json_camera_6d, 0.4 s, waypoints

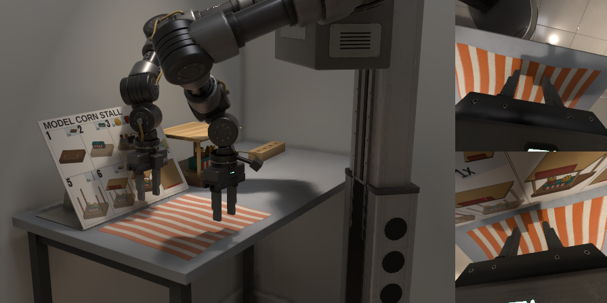R -215 114 1513, 0 97 23, 60 -19 77, 46. L -8 151 1359, 0 97 23, -61 19 -77, 46. Base. Camera 519, 0 -97 -23
{"right": {"position": [-0.215, 0.114, 1.513], "rotation": [-0.797, -0.139, 0.588, 0.604, -0.189, 0.774], "gripper": 0.046}, "left": {"position": [-0.008, 0.151, 1.359], "rotation": [0.796, 0.140, -0.590, -0.606, 0.187, -0.773], "gripper": 0.046}, "base": [0.000, 0.000, 0.000]}

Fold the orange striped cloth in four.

{"right": {"position": [-0.213, 0.155, 1.520], "rotation": [-0.791, -0.141, 0.595, 0.611, -0.188, 0.769], "gripper": 0.046}, "left": {"position": [-0.010, 0.190, 1.369], "rotation": [0.796, 0.140, -0.590, -0.606, 0.187, -0.773], "gripper": 0.046}, "base": [0.000, 0.000, 0.001]}
